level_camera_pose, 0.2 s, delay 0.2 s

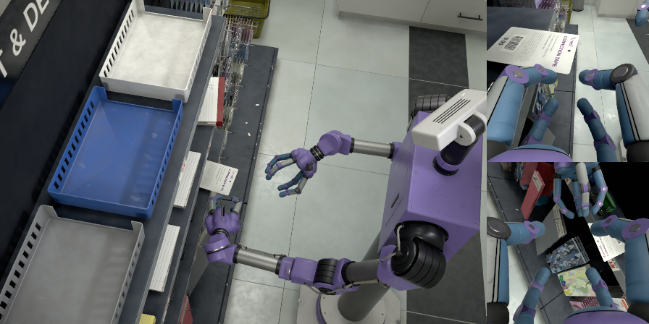R 179 1724 1003, -79 46 -40, -41 8 91, 101, tips 0 -60 179, 60 0 179, 0 61 179, -60 0 179. L -15 1777 927, 9 44 89, 73 -64 24, 54, tips 0 37 179, 36 0 179, 0 -37 179, -36 0 179. Camera 1797, 2 84 54, 100 -3 0
R545931501421546460459508591101t500500500i500500500m500500500r500500500 L496944482509544589573436524054t500500500i500500500m500500500r500500500

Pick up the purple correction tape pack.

R545931501421546460459509591101m500499500 L496944487507540591572435523045t500496500i496500500m500504500r505500500
